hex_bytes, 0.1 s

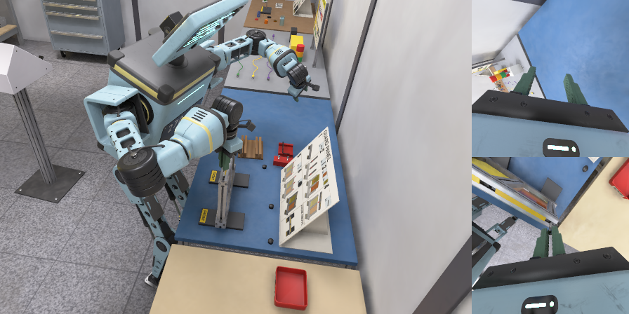R 9 745 882, 0 100 -1, 63 -1 -78, 8. L 364 812 1514, 29 77 57, -61 61 -51, 56. Base. Camera 1043, 4 63 78, 100 -6 0

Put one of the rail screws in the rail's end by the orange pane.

808802816800800800FFF8008008008008008007C8800800800
